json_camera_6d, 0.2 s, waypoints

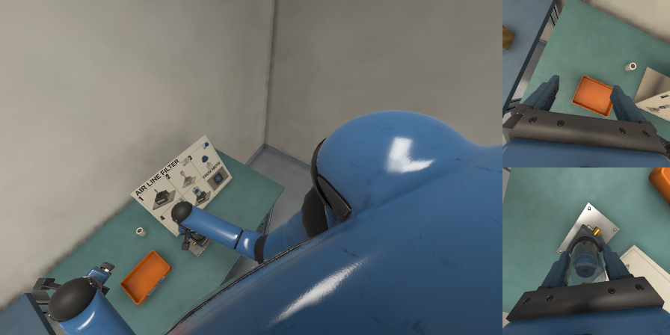R -236 290 817, 0 60 80, -98 17 -12, 59. L -483 363 574, -46 38 80, 36 -74 56, 94. Base. Camera 1763, 0 -60 -80
{"right": {"position": [-0.236, 0.290, 0.817], "rotation": [0.212, 0.780, -0.589, -0.977, 0.171, -0.124], "gripper": 0.059}, "left": {"position": [-0.483, 0.363, 0.574], "rotation": [-0.807, -0.552, -0.210, 0.364, -0.744, 0.560], "gripper": 0.094}, "base": [0.000, 0.000, 0.000]}

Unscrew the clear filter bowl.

{"right": {"position": [-0.236, 0.289, 0.817], "rotation": [-0.255, 0.772, -0.583, -0.967, -0.202, 0.156], "gripper": 0.059}, "left": {"position": [-0.483, 0.363, 0.573], "rotation": [-0.807, -0.552, -0.210, 0.364, -0.744, 0.560], "gripper": 0.094}, "base": [0.000, 0.000, 0.000]}
